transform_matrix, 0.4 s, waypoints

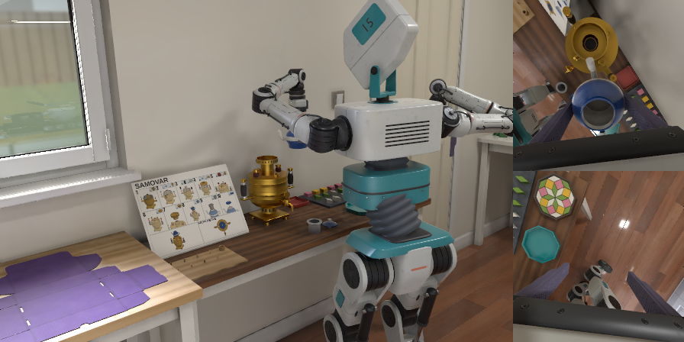R 221 -360 298, 0 0 -100, -85 -53 0, 128. L 525 101 354, 0 -1 -100, 98 -20 0, 103. Base. Camera -1276 957 730, 91 -33 -25, -35 -93 -4
right matrix: 0.529 -0.848 0.002 0.221 -0.848 -0.529 0.004 -0.360 -0.002 -0.004 -1.000 0.298; gripper: 0.128
left matrix: 0.196 0.981 0.000 0.525 0.981 -0.196 -0.005 0.101 -0.005 0.001 -1.000 0.354; gripper: 0.103
base: 0.000 0.000 0.000

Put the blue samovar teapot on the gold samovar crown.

right matrix: 0.529 -0.848 0.002 0.220 -0.848 -0.529 0.003 -0.360 -0.001 -0.004 -1.000 0.298
left matrix: -0.121 0.993 0.000 0.546 0.993 0.121 0.000 0.212 0.000 0.000 -1.000 0.354; gripper: 0.093
